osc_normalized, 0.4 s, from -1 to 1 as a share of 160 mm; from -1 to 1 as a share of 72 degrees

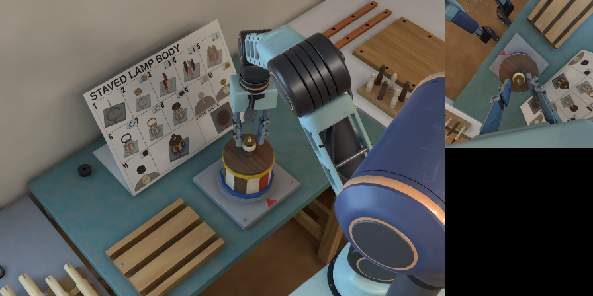R 455 -67 1000, 0 0 -100, 50 87 0, 40. Base. Camera -162 518 2028, 48 -39 -78, -62 -78 1

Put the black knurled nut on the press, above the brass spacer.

[-0.007, 0.021, 0.131, -0.004, -0.006, -0.001, 0.42, 0.000, 0.000, 0.000]
